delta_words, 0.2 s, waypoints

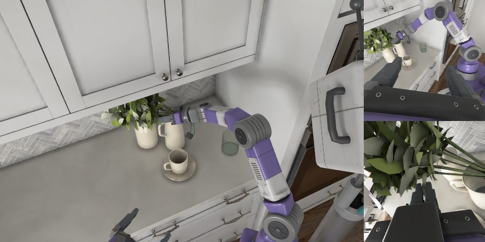R -129 1006 947, -87 43 26, 46 50 73, 9. L -114 767 343, 44 36 82, 80 25 -54, 94. Camera 1304, -3 73 68, 100 4 0

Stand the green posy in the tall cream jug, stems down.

R right 4 up 3 away 3 tipnear 2 tipleft 2 close 9 L right 0
